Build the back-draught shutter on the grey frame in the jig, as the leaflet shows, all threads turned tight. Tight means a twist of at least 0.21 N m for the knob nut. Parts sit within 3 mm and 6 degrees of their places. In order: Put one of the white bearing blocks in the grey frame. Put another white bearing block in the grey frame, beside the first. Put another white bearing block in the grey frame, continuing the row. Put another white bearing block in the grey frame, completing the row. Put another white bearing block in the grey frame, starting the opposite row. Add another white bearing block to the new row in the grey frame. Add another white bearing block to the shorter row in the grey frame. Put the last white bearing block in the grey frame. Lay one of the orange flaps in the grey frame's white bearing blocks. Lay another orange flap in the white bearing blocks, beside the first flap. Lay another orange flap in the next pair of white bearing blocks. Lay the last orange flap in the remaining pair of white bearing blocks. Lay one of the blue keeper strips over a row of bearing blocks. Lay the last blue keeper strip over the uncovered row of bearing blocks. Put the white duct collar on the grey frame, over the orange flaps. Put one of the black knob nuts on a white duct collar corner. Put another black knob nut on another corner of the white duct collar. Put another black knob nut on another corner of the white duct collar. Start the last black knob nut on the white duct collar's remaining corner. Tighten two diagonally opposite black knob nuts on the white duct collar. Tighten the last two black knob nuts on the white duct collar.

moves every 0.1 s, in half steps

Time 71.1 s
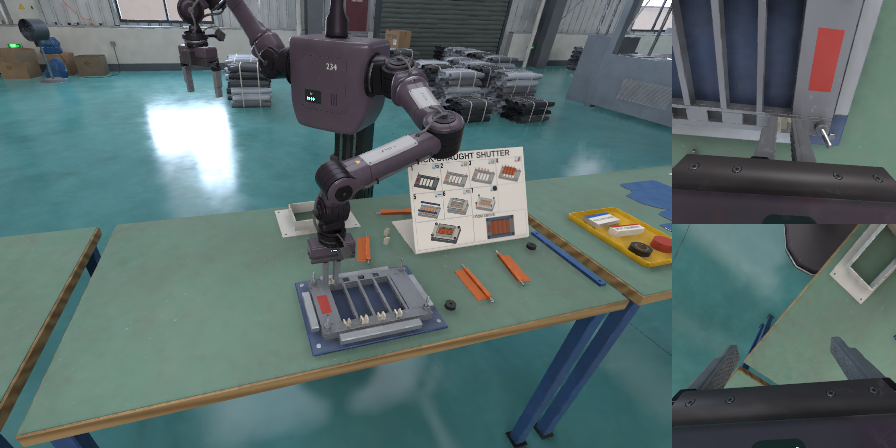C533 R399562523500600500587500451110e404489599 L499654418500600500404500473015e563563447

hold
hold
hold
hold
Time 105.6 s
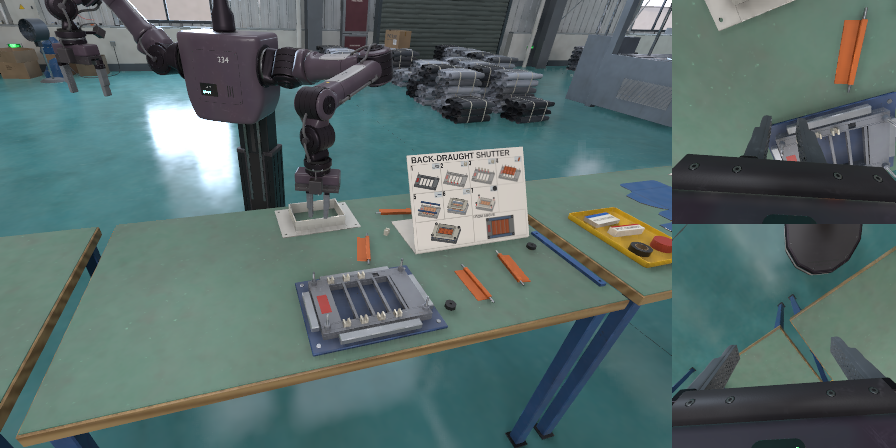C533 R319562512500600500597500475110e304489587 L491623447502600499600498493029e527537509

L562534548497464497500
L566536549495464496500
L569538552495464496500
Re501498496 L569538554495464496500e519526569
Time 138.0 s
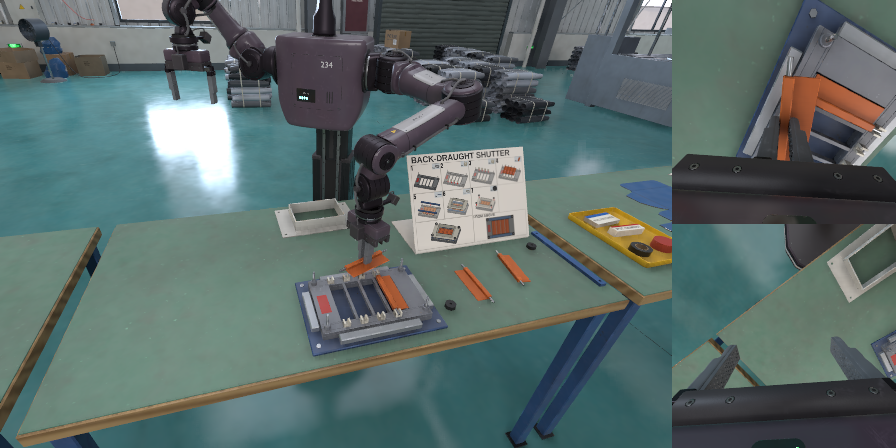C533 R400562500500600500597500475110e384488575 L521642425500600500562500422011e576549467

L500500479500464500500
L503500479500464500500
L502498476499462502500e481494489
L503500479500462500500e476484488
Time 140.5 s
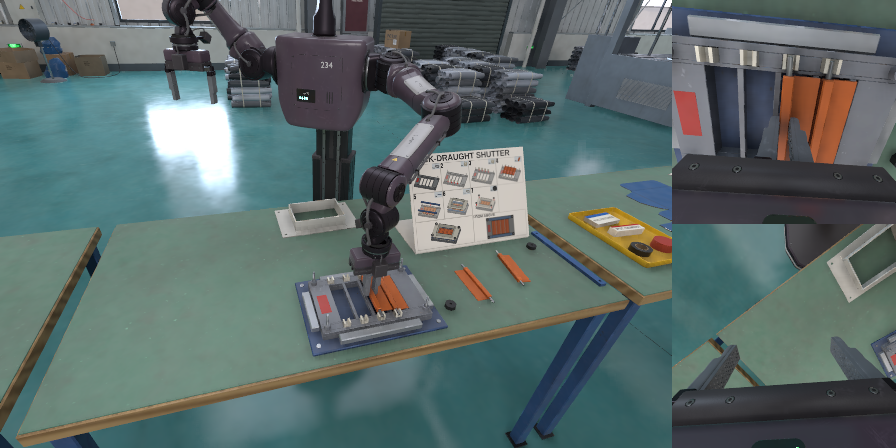C533 R400562500500600500597500475110e385489575 L524653407499600500596501527011e564555463

L500508503
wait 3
L500498503500500500514
hold
hold
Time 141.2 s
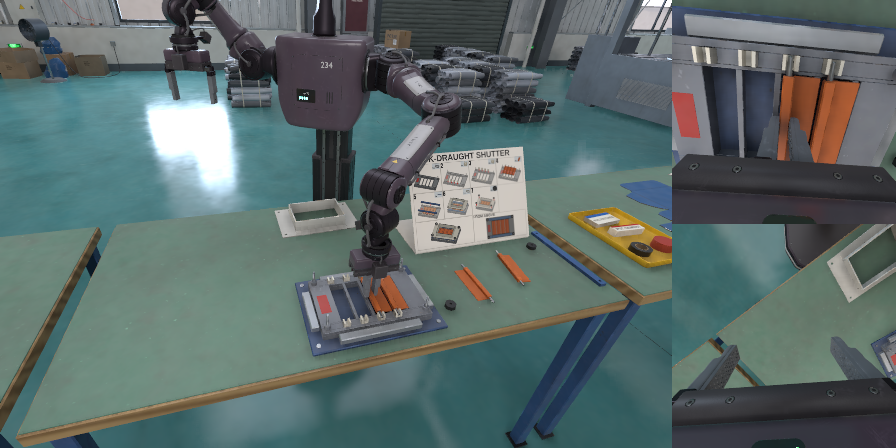C533 R400562500500600500597500475110e385489575 L524654407498600500596502527011e565556463

hold
hold
hold
L502490501
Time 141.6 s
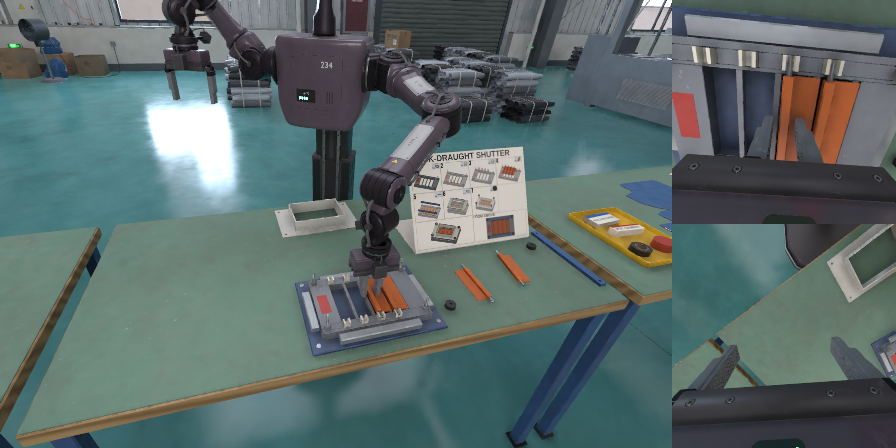C533 R400562500500600500597500475110e385489575 L524653407498600500596502527025e565556463

L502474501
L518462507
L547458516e540474508
L573468523
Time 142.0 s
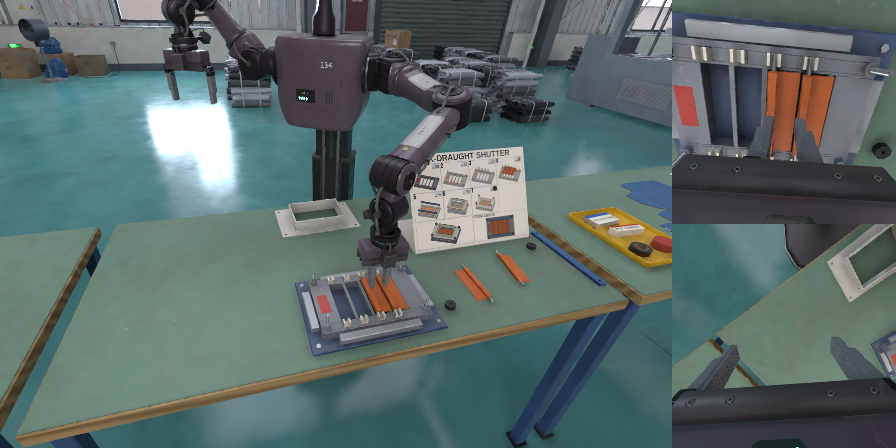C533 R400562500500600500597500475110e385489575 L530646408498600500596502527025e571552465

L593484527501502498500
L604498529
L606502530
L603502531498500499500
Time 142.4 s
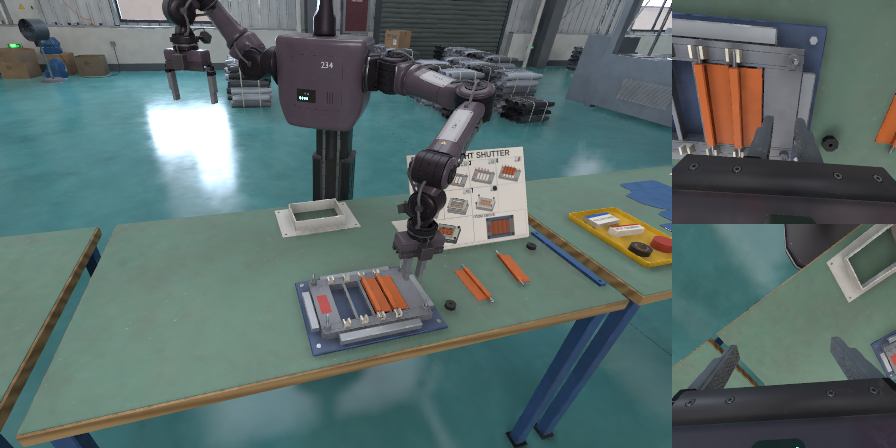C533 R400562500500600500597500475110e385489575 L553645415499600500597501526025e586550473

L603500531e554488541
L603502531501502498500
L601502529
L602506532
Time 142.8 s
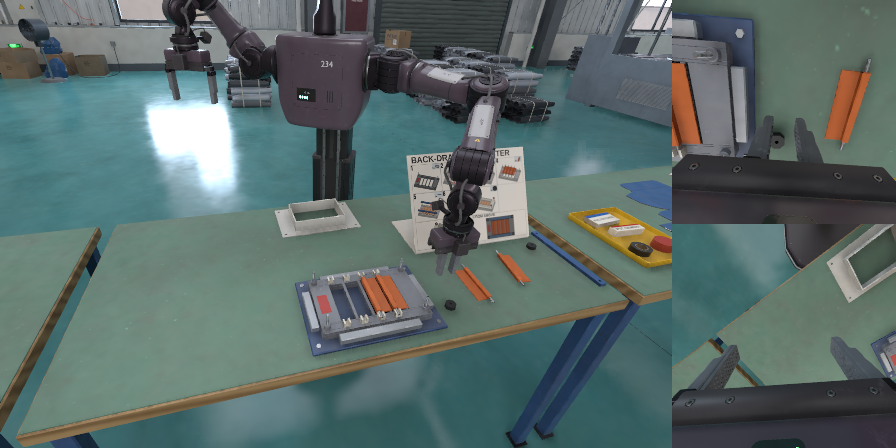C533 R400562500500600500597500475110e384488575 L576646421500600500597500525025e598548484

L601506529
L599514530
L593524527
L571530522500502500500
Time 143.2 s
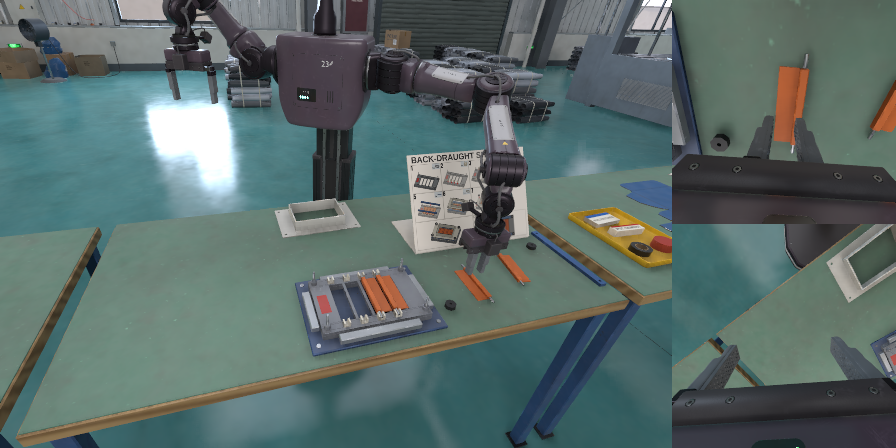C533 R400562500500600500597500475110e384488575 L598650427500600501597500525025e605548492

L538530511
L512524505498500499500
L500510503
hold
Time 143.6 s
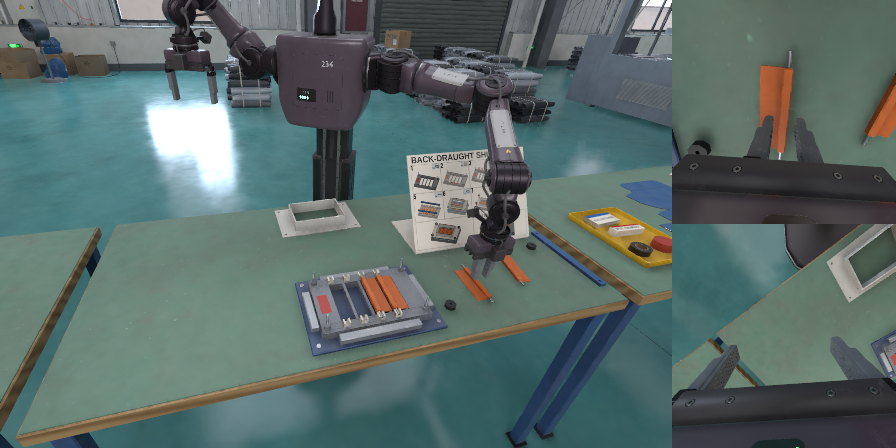C533 R400562500500600500597500475110e384488575 L601655427500600500597500524025e605550493

hold
hold
hold
hold
L496496502
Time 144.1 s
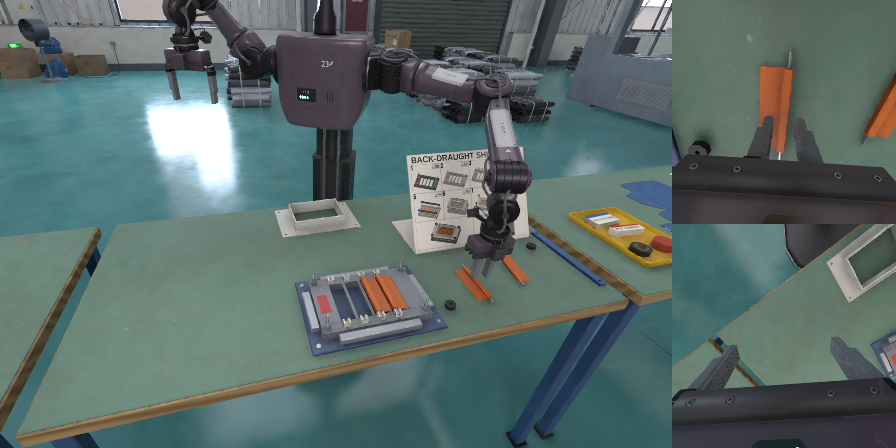C533 R400562500500600500597500475110e384488575 L601655428500600500597500524025e605550493

hold
hold
hold
L499512504
L500524506
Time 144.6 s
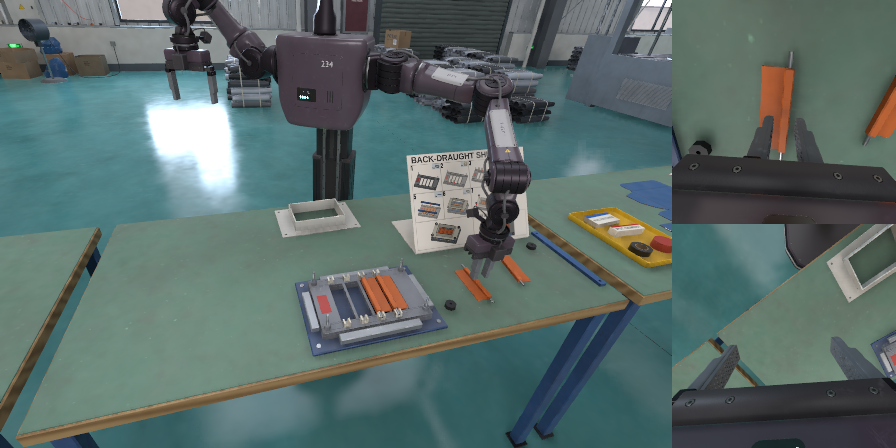C533 R400562500500600500597500475110e384488575 L600656428500600500597500524025e605550493

L499528504
L500526503
L500514503
hold
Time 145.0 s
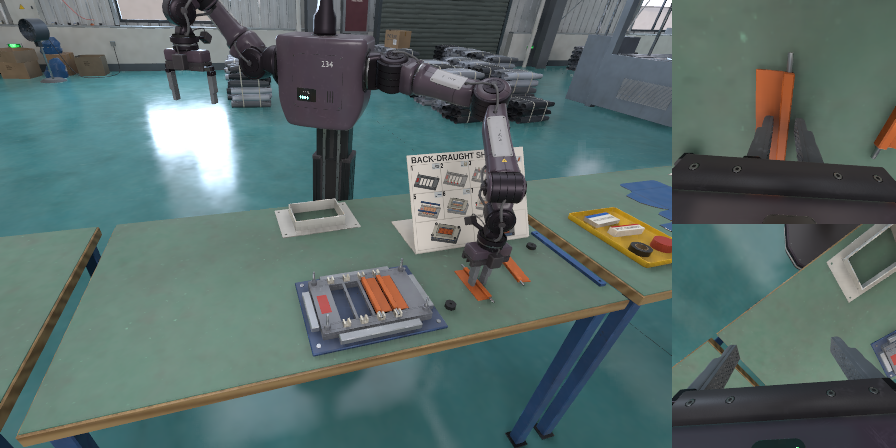C533 R400562500500600500597500475110e384488575 L601661428500600500597500524025e604552491

hold
L499500502
hold
L499500502500500500475
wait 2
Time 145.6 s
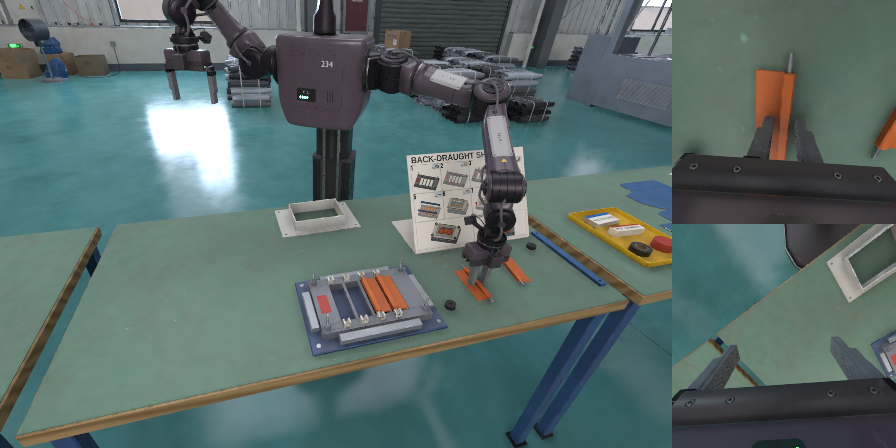C533 R400562500500600500597500475110e384488575 L601661428500600500597500524025e604552491

hold
hold
hold
L500498503500502500500
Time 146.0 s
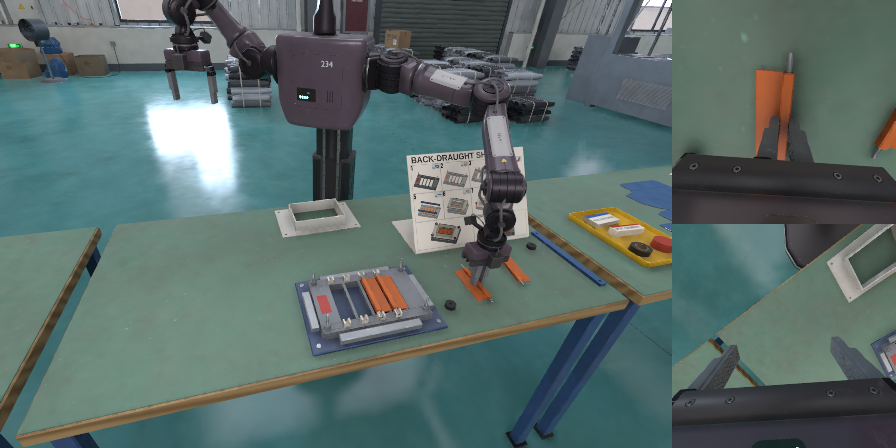C533 R400562500500600500597500475110e384488575 L600661428500600500597500524011e604552491

L500490503500506500500
L497480503500510500500
L493468502500520500500
L490460499500530500500
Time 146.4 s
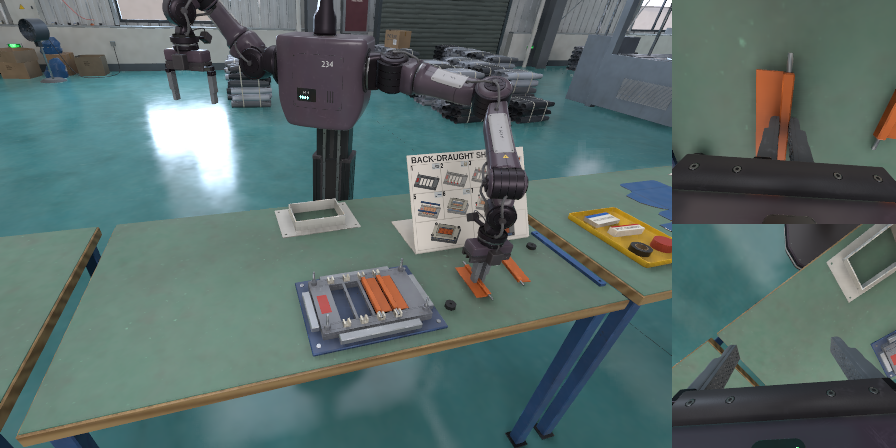C533 R400562500500600500597500475110e384488575 L600659428500600500598500518011e605551492

L481458497500536500500
L474462496500536500500
L470468492500536500500e495488490
L465474491500538500500e492488482
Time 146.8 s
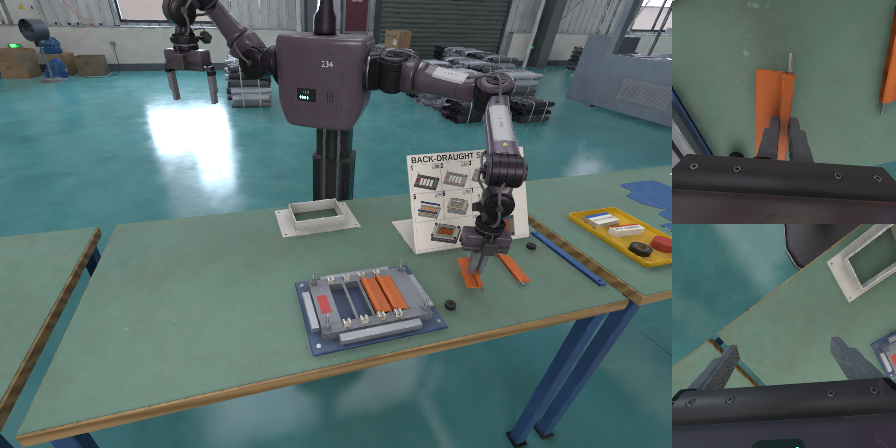C533 R400562500500600500597500475110e384488575 L595650427500600500599500488011e605548493

L461478490500538500500
L460482492500536500500
L460484492500538500500
L460486492500538500500
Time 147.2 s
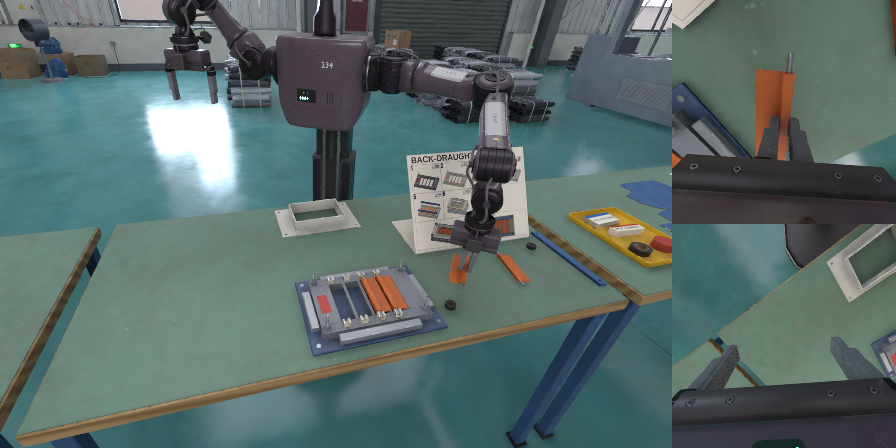C533 R400562500500600500597500475110e385489575 L587646424500600500591500459011e603546490

L458486490500536500500
L458488490500536500500
L458488490500538500500
L458488490498538499500
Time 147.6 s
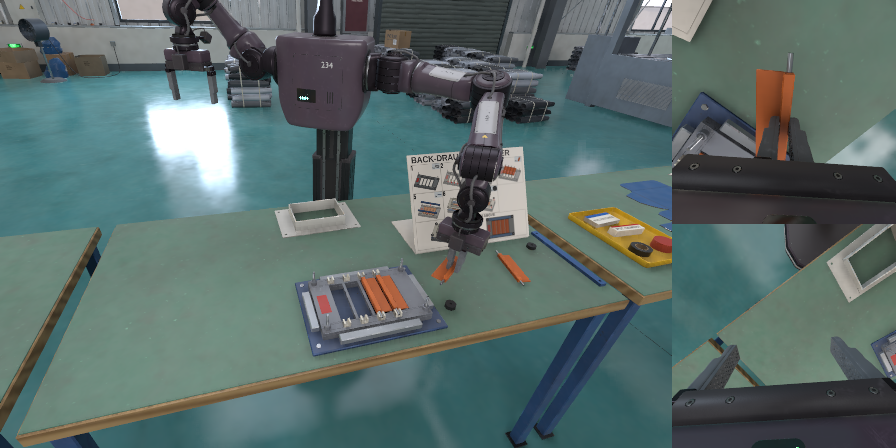C533 R400562500500600500597500475110e385489575 L578644421500600501576501435011e600546486

L458490490498538499500
L458492490500536500500
L458492490502536501500e475492473
L458492490500538500500e475490473
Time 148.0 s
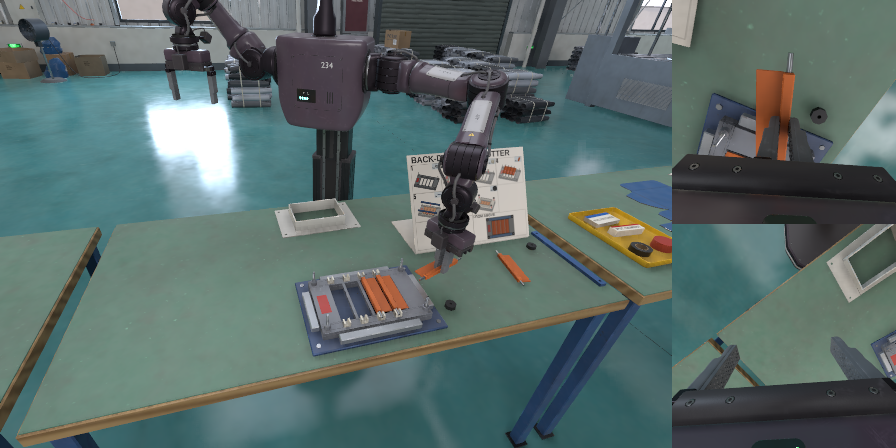C533 R400562500500600500597500475110e385489575 L569642419500600501554501416011e596545481

L458492490499538502500
L457494492499536502500
L458494490500536500500
L458494490500538500500
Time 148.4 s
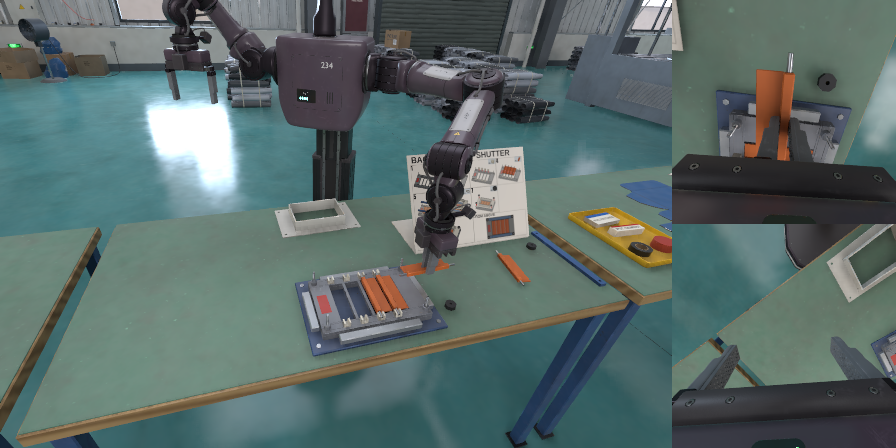C533 R400562500500600500597500475110e385489575 L559641416500600500528500404011e591544477

L458496490500538500500
L458496490498536499500
L458494490498536499500
L460494492500538500500
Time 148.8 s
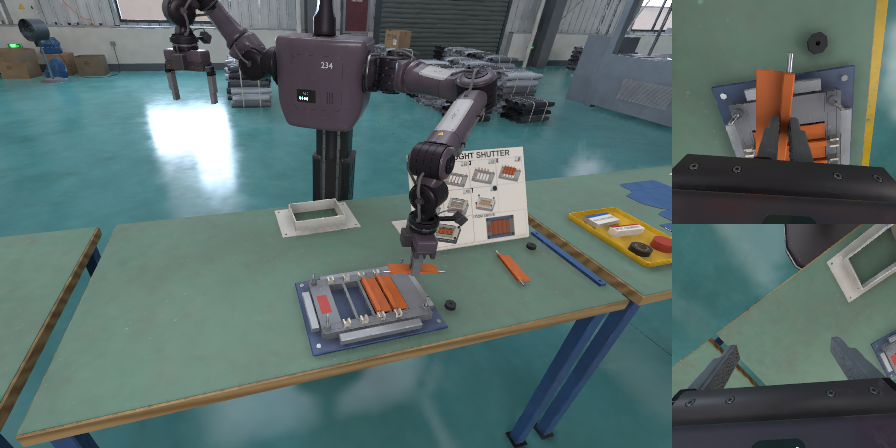C533 R400562500500600500597500475110e385489575 L550641413500600500499500400011e585543472

L458496490500538500500
L458496490499536502500e464492480
L458496490499536502500
L459496489500538500500
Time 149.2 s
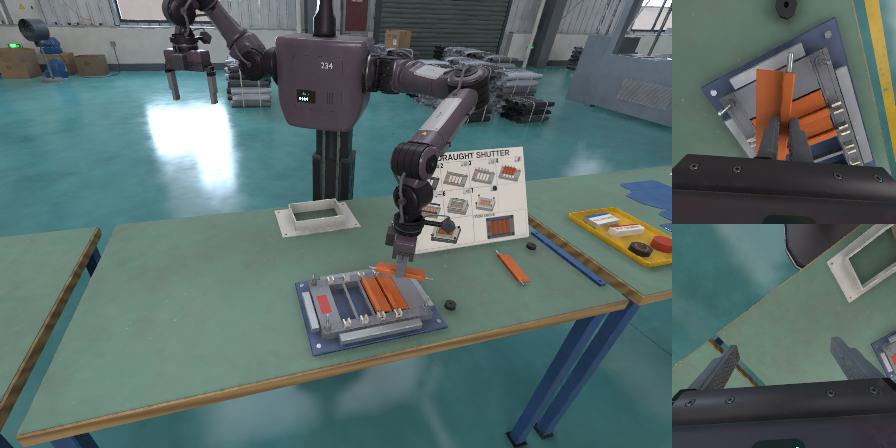C533 R400562500500600500597500475110e385489575 L541640411500600500471500404011e579541468

L458498490500538500500
L458498490500536500500
L460498492500536500500
L460498492500538500500
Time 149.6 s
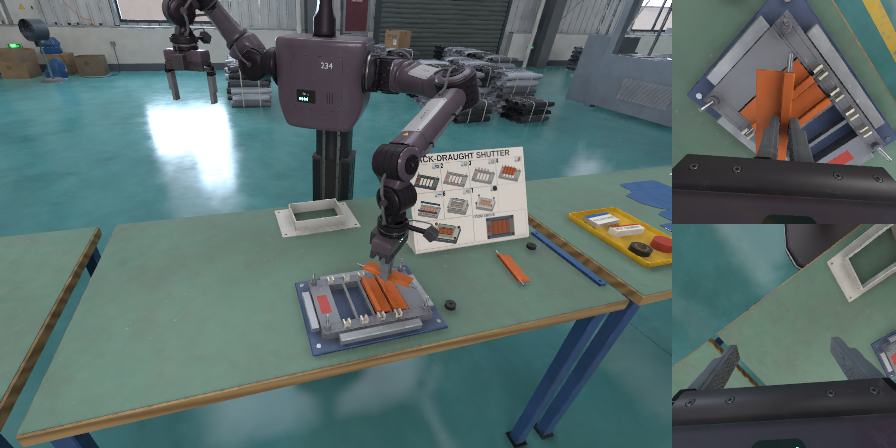C533 R400562500500600500597500475110e385489575 L531640408500600500445500417011e571541464

L459498489500538500500
L459498489500536500500
L460502492499536502500
L460506492499538502500
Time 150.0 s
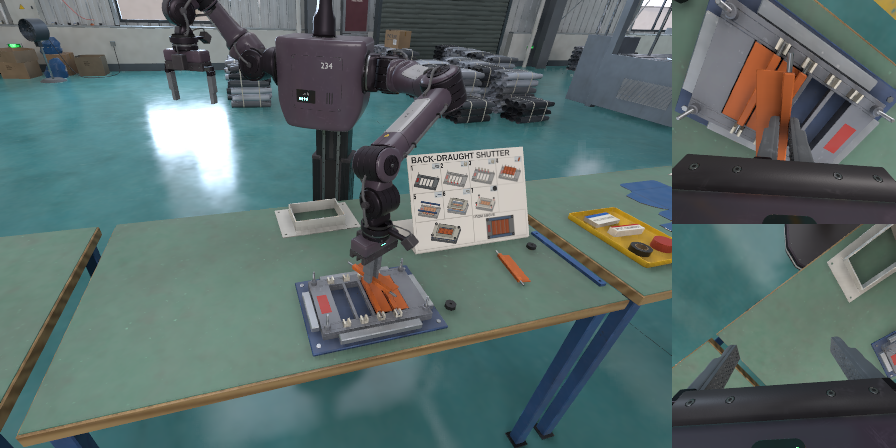C533 R400562500500600500597500475110e385489575 L522640405500600500423500436011e562541461

L465514491498538499500
L468522494498536499500
L476528495500536500500
L485530495500534500500
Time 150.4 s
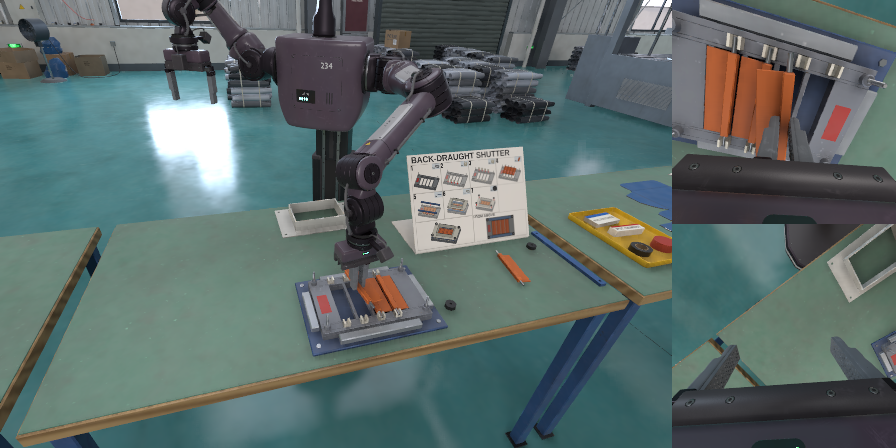C533 R400562500500600500597500475110e385489575 L515645403500600500408500461011e553543459

L494526500499526502500
L499518502499516502500
L502510504
hold
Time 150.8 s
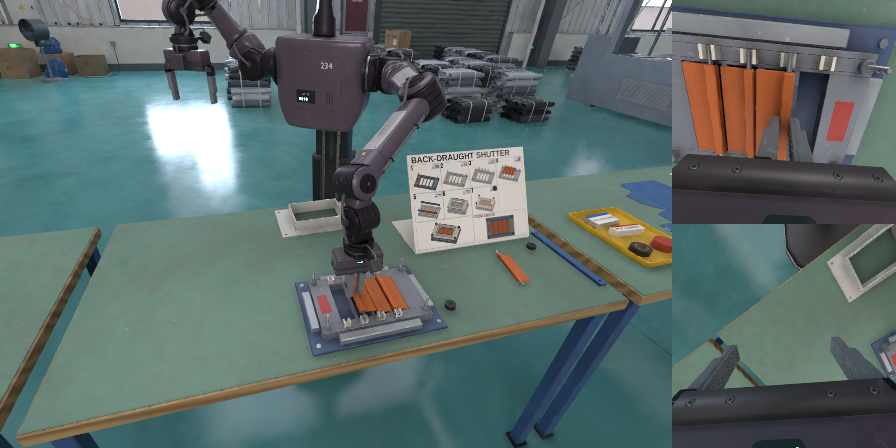C533 R400562500500600500597500475110e385489575 L514650403500600500404500474011e551545459

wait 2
L502498501
hold
L502506504
L503512505502500501500
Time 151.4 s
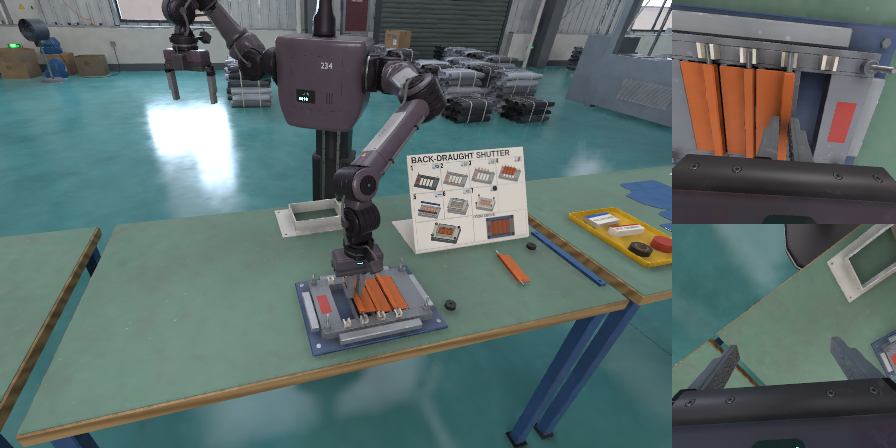C533 R400562500500600500597500475110e385489575 L514651403500600500404500473011e551546459

L502514504
L502514501
hold
hold
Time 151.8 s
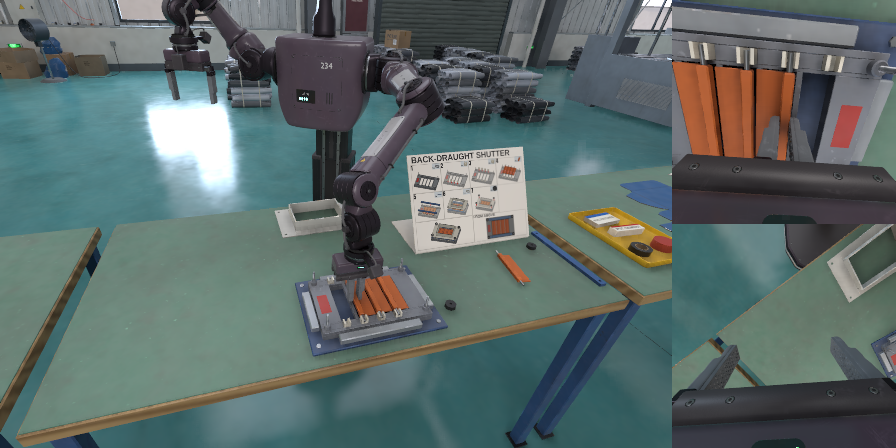C533 R400562500500600500597500475110e385489575 L514654403499600501404500473011e550548459

hold
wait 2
L503500503
L505500504
hold
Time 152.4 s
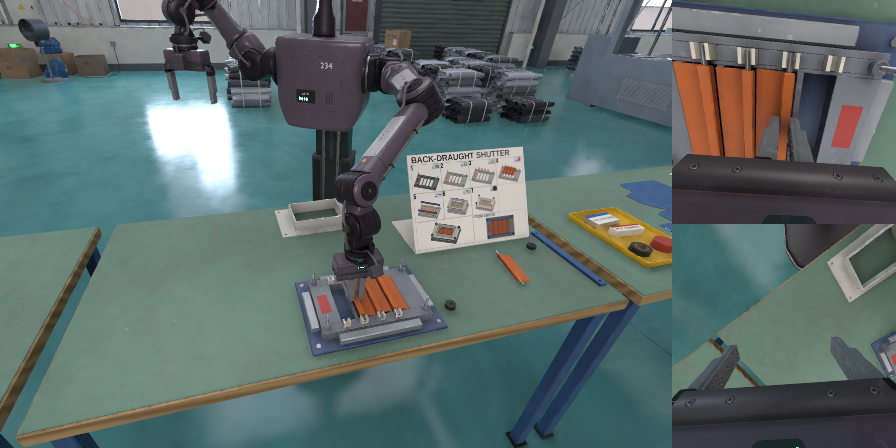C533 R400562500500600500597500475110e385489575 L514654403499600500404499474011e550548459

hold
L502500504500500500514
hold
hold
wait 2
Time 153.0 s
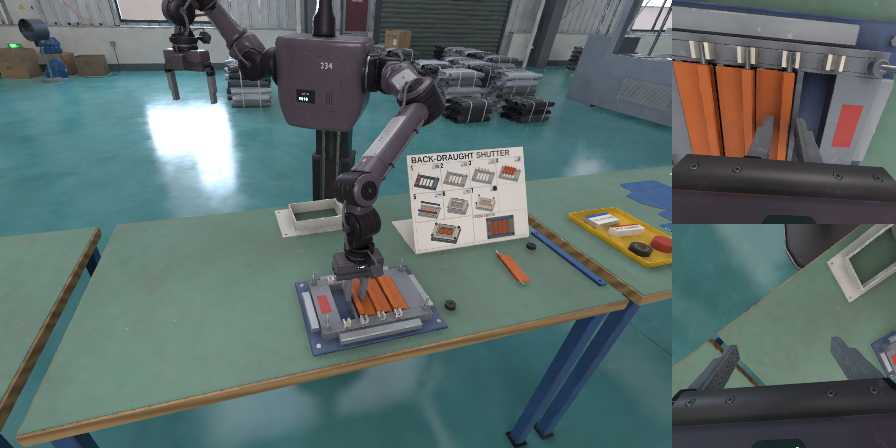C533 R400562500500600500597500475110e385489575 L514654403499600500404499474025e550547459

hold
L503496503
L503484503
L506468502
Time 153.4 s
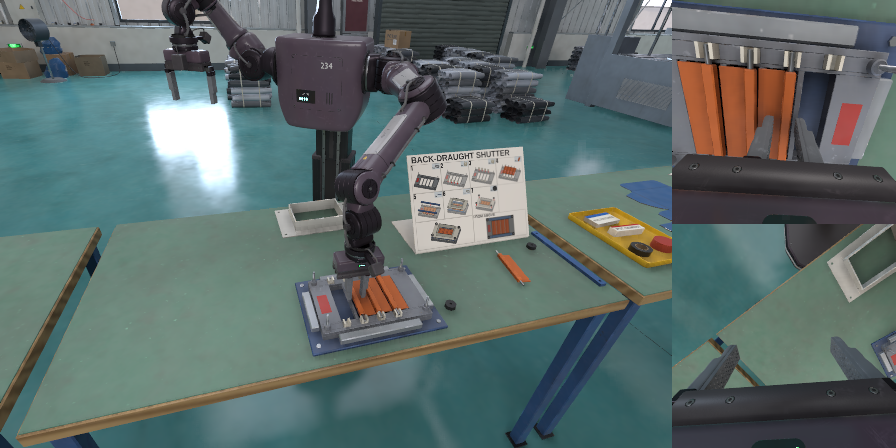C533 R400562500500600500597500475110e385489575 L515652403499600500404499474025e551547459

L528458511500502500500
L555458521
L579472531500504500500
L595488537
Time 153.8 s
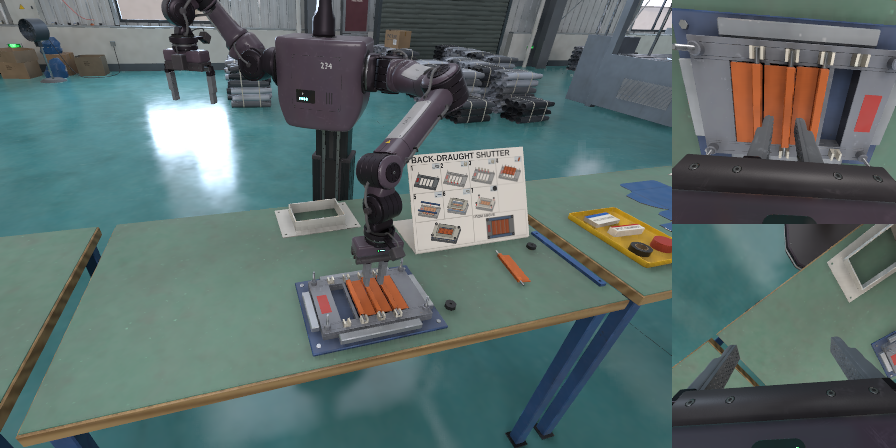C533 R400562500500600500597500475110e385489575 L528645408500600500403500476025e564540462

L601498539500504500500e588500533
L599500538500504500500
L598502537500504500500
L598500537500504500500
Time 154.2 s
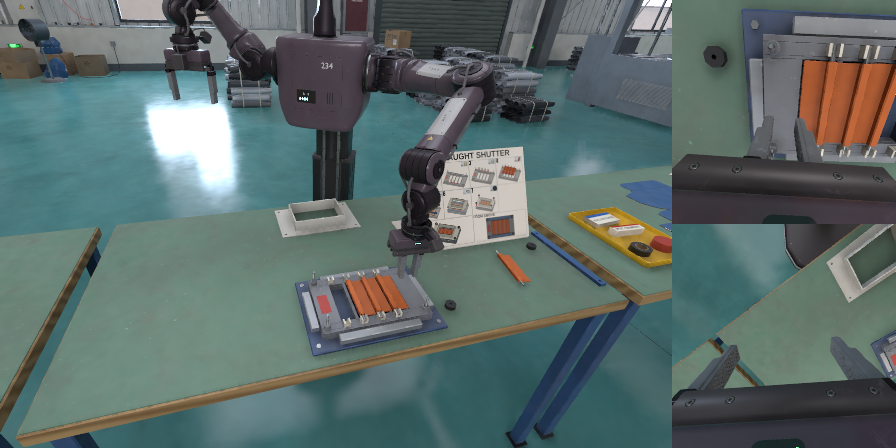C533 R400562500500600500597500475110e385489575 L550645416499600500402499479025e583540471

L596500538500504500500e563510546
L596500538501504498500
L598500537501504498500
L598502537500504500500
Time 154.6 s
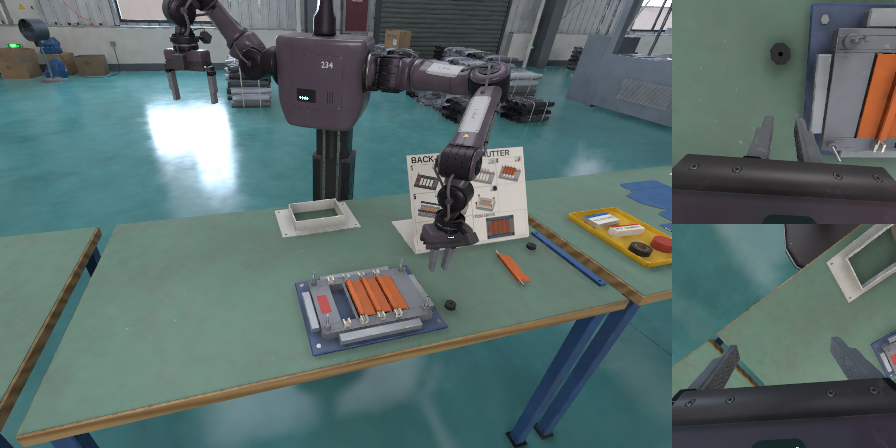C533 R400562500500600500597500475110e385489575 L572645424500600500402500482025e597541483

L598502537500504500500e546514553
L598500537
L596502538500504500500
L595502537
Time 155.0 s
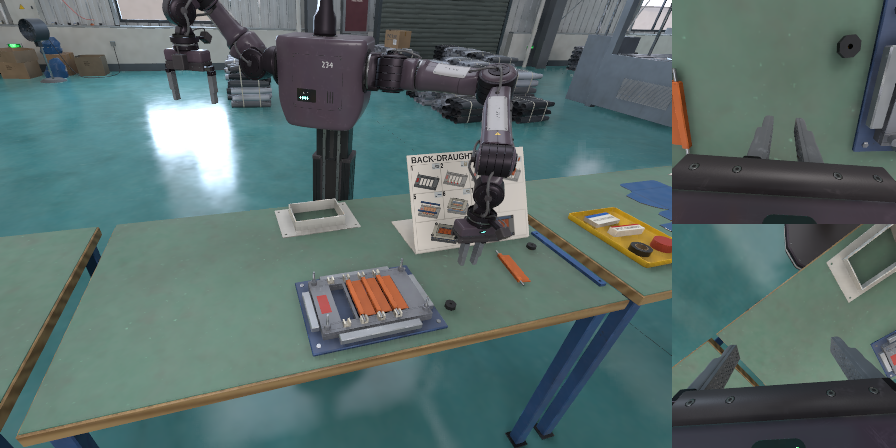C533 R400562500500600500597500475110e384489575 L594646432499600500401499485025e607543495

L595502537500504500500
L595502537
L595504537498504499500
L595508537500504497500
